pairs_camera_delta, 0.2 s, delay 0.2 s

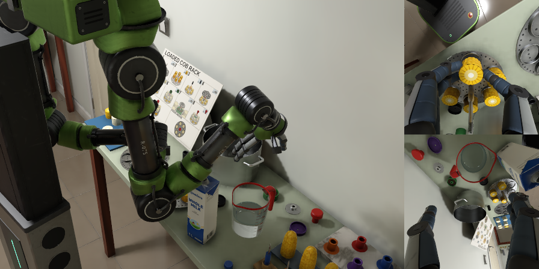R 168 47 1228, -12 57 81, -96 14 -24, 126, tips 0 -75 145, 12 74 147, -12 74 147. L -152 149 1473, -4 82 57, -3 -57 82, 35, tips 0 27 145, 12 -25 146, -12 -26 147. Base. Camera 1902, 3 -82 -57

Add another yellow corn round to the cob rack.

R: position x=+0 y=+0 z=+0 thumb thumb_x=+0 thumb_y=-1 thumb_z=+0 index index_x=+0 index_y=+0 index_z=+0 middle middle_x=+0 middle_y=+0 middle_z=+0 | L: position x=-1 y=+20 z=+14 rotation rx=+0.0 ry=+0.1 rz=-0.1 grip=-14 thumb thumb_x=+0 thumb_y=-3 thumb_z=-1 index index_x=+0 index_y=+2 index_z=-1 middle middle_x=+0 middle_y=+3 middle_z=-1 | base forward=+0 left=+0 turn_left=+0.0
